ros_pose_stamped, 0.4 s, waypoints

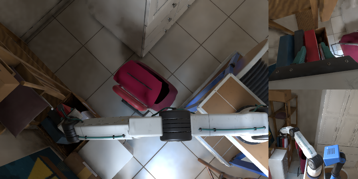R 808 -681 809, 0 -46 -89, -100 1 0, 52. Camera 639 -394 2151, -11 -11 -99, -70 71 0
pose: {position: {x: 0.8082, y: -0.6806, z: 0.8092}, orientation: {x: 0.685, y: -0.690, z: 0.166, w: 0.167}}
gripper: {position: 0.0524}

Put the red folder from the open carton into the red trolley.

pose: {position: {x: 0.8058, y: -0.6803, z: 0.7930}, orientation: {x: 0.685, y: -0.690, z: 0.166, w: 0.167}}
gripper: {position: 0.0523}
